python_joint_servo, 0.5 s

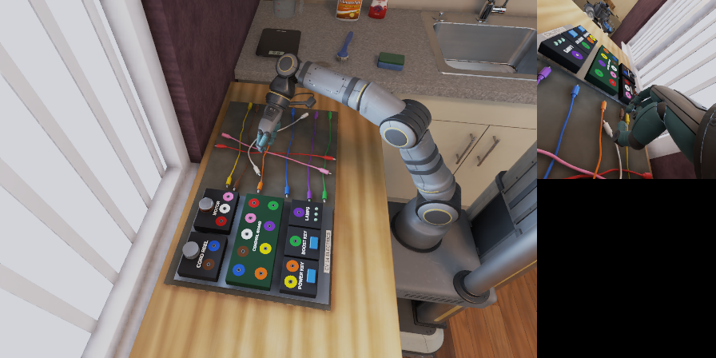R joints 13 29 -20 65 58 93 -97, 527 -65 992, 9 18 -98, 40 90 20, 10, tips 14 23 90, 15 56 91, 5 36 62. Torso joints 404. Base. Camera 436 521 1623, 9 -61 -79, -99 -14 -1
arm.servo_j([0.221, 0.511, -0.348, 1.136, 1.009, 1.623, -1.690])
arm.gripper.move(0.010)
arm.move_thumb(0.014, 0.023, 0.090)
arm.move_index(0.015, 0.056, 0.091)
arm.move_middle(0.005, 0.036, 0.062)
torso.move(0.404)
base.move(0.000, 0.000, 0.000)

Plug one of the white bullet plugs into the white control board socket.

arm.servo_j([0.248, 0.667, -0.357, 0.912, 1.046, 1.708, -1.238])
arm.gripper.move(0.011)
